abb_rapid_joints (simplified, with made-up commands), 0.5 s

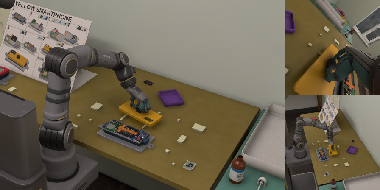R joints -18 3 -25 114 -38 70 108, 395 -141 47, 0 0 -100, -16 -99 -1, 17, tips 14 19 90, 14 59 91, 6 38 53. Torso joints 385. Base. Camera -823 -794 991, 75 40 -53, 50 -87 6
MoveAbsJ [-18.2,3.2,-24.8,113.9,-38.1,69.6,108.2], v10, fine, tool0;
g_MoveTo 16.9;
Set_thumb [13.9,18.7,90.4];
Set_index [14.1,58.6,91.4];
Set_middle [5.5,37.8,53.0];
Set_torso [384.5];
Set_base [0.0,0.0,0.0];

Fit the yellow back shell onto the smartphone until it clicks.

MoveAbsJ [-15.9,-10.8,-28.4,124.4,-45.0,47.9,74.2], v150, fine, tool0;
g_MoveTo 1.5;
Set_thumb [13.6,21.4,89.3];
Set_index [15.1,52.5,89.2];
Set_middle [5.5,37.3,53.7];
